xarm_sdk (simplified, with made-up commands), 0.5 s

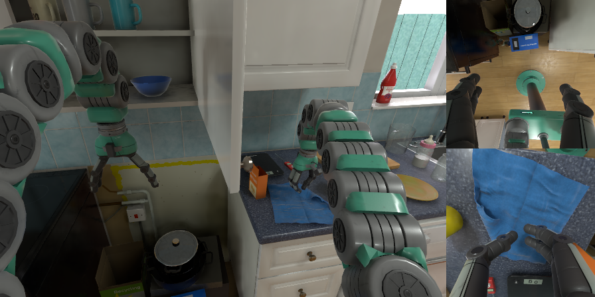R 756 -357 975, 2 0 -100, -27 96 0, 10, tips 0 -13 145, 12 13 146, -12 14 146. L 559 214 1161, 0 0 -100, 0 -100 0, 126, tips 0 75 145, 12 -74 147, -12 -74 147. Camera 41 -6 1521, 89 -6 -46, -7 -100 0
right.set_servo_cartesian([756.3, -357.0, 975.3, -179.8, 1.1, -164.5])
right.set_gripper_position(65)
right.move_thumb(0.0, -13.2, 144.6)
right.move_index(11.5, 13.1, 146.1)
right.move_middle(-11.5, 13.9, 145.9)
left.set_servo_cartesian([559.0, 213.7, 1161.4, -179.9, 0.0, 0.0])
left.set_gripper_position(850)
left.move_thumb(0.0, 75.2, 145.4)
left.move_index(11.5, -74.1, 146.5)
left.move_middle(-11.5, -74.1, 146.5)

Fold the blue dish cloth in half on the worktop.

right.set_servo_cartesian([764.7, -334.6, 976.9, -180.0, 0.2, -160.2])
right.set_gripper_position(94)
right.move_thumb(0.0, -16.6, 145.8)
right.move_index(11.5, 14.6, 146.7)
right.move_middle(-11.5, 14.8, 146.5)
left.set_servo_cartesian([559.0, 213.8, 1161.5, -180.0, 0.0, 0.0])
